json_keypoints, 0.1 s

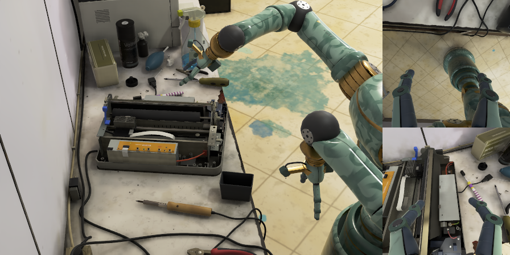R 529 -294 904, 71 -17 -68, -23 -97 0, 61, tips 0 -36 96, 0 36 97. L 330 211 927, 0 0 -100, 0 -100 0, 83, tips 0 50 96, 0 -49 97. Camera 616 927 1716, -6 -77 -63, -99 11 -4
{"right": {"points": [443.6, -273.8, 985.5, 538.6, -254.2, 904.0, 519.7, -333.4, 903.6], "thumb": [0.0, -36.2, 96.3], "index": [0.0, 36.1, 96.6]}, "left": {"points": [329.2, 210.9, 1046.7, 329.7, 159.3, 926.7, 329.5, 262.5, 926.7], "thumb": [0.0, 49.7, 96.4], "index": [0.0, -49.3, 96.7]}}

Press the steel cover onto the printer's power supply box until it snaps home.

{"done": true}
